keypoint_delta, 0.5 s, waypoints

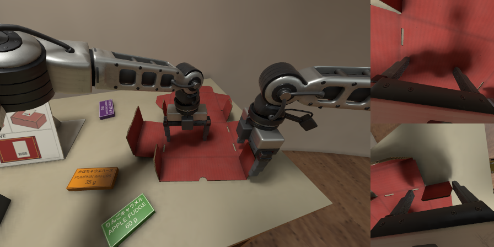R 169 332 245, 0 100 0, 2 0 -100, 96. L 5 364 338, 0 100 1, 100 0 3, 110. Base. Head -10 42. Camera 379, 0 67 75, 100 0 0

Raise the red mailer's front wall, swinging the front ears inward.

R499467527500501500500501500 L500514501500500497500500499 B500500500
